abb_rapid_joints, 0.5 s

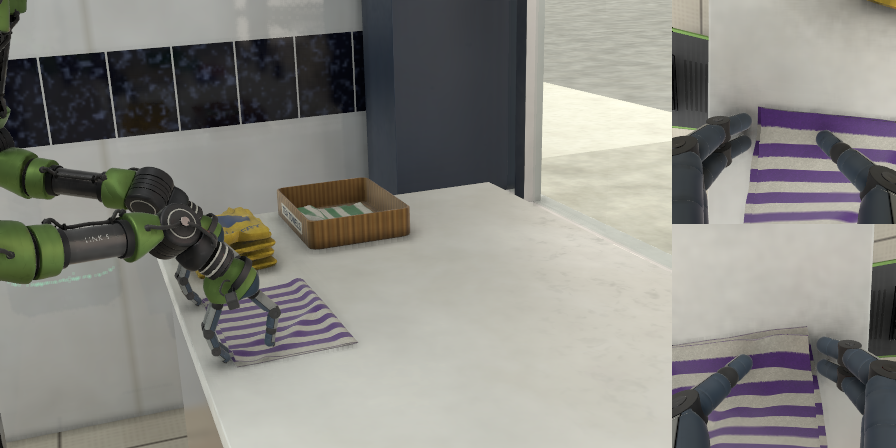R joints -25 -25 108 -31 -43 -135, 371 -135 27, 14 0 -99, -99 6 -14, 60, tips 0 -39 145, 12 38 147, -12 38 146. L joints -28 -26 109 -35 -46 -128, 360 135 26, 14 0 -99, 98 12 14, 60, tips 0 39 146, 12 -38 147, -12 -38 147. Torso joints 750. Base. Camera 169 -1430 644, 26 92 -30, 96 -29 -5
T_ROB_R: MoveAbsJ [-25.5,-25.1,108.4,-31.3,-43.4,-135.5], vmax, fine, tool0;
T_ROB_R: g_MoveTo 59.8;
T_ROB_R: Set_thumb [0.0,-38.6,145.4];
T_ROB_R: Set_index [11.5,38.2,146.8];
T_ROB_R: Set_middle [-11.5,38.3,146.3];
T_ROB_L: MoveAbsJ [-27.9,-26.3,108.9,-35.3,-45.8,-128.3], vmax, fine, tool0;
T_ROB_L: g_MoveTo 60.0;
T_ROB_L: Set_thumb [0.0,39.2,145.7];
T_ROB_L: Set_index [11.5,-37.9,146.5];
T_ROB_L: Set_middle [-11.5,-38.1,146.7];
Set_torso [750.1];
Set_base [0.0,0.0,0.0];

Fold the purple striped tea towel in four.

T_ROB_R: MoveAbsJ [-25.2,-24.9,110.6,-26.9,-48.1,-139.8], vmax, fine, tool0;
T_ROB_R: g_MoveTo 60.5;
T_ROB_R: Set_thumb [0.0,-39.0,145.4];
T_ROB_R: Set_index [11.5,38.3,146.6];
T_ROB_R: Set_middle [-11.5,37.6,146.2];
T_ROB_L: MoveAbsJ [-27.2,-26.2,111.4,-30.2,-50.0,-133.4], vmax, fine, tool0;
T_ROB_L: g_MoveTo 59.8;
T_ROB_L: Set_thumb [0.0,39.1,145.8];
T_ROB_L: Set_index [11.5,-38.5,146.1];
T_ROB_L: Set_middle [-11.5,-38.7,146.2];
Set_base [0.2,-0.1,0.0];
